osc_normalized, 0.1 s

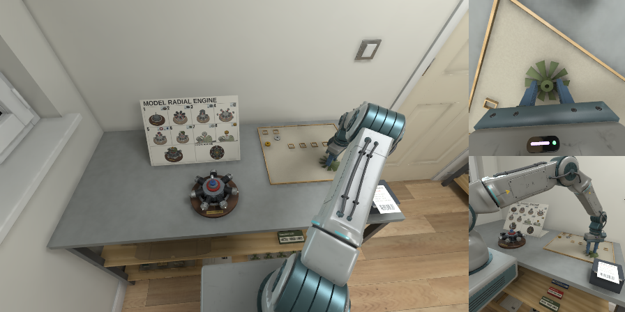R 597 -361 30, 0 -1 -100, -58 81 0, 39. Base. Head -5 48. Camera 2 143 766, 67 -6 -74, -9 -100 0

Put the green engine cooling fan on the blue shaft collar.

[0.000, 0.000, 0.000, 0.000, 0.000, 0.000, 0.34, 0.000, 0.000, 0.000, 0.000, 0.000]
